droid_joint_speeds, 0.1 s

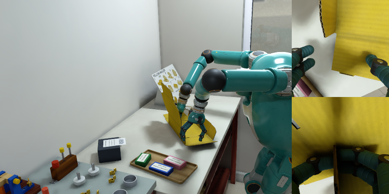R joints 97 54 -107 98 72 -45 -16, 536 -171 2, 30 8 -95, -3 100 8, 0, tips 0 -14 127, 12 2 126, -12 1 128. L joints 104 52 -104 119 72 -67 118, 425 134 55, 23 9 -97, -89 -39 -24, 83, tips 0 50 146, 12 -50 146, -12 -50 146. Torso joints 466. Base. Camera 394 1382 693, 20 -93 -30, -98 -18 -7

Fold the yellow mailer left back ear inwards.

[0.01, -0.01, 0.00, 0.00, -0.01, -0.01, 0.02, 1.00, 0.000, 0.000, 0.000, 0.000, 0.000, 0.000, 0.000, 0.000, 0.000, -0.04, -0.38, 0.04, -0.09, -0.15, -0.16, 0.34, 0.34, 0.000, 0.000, 0.000, 0.000, 0.000, 0.000, 0.000, 0.000, 0.000, 0.001, 0.000, 0.000, 0.00]
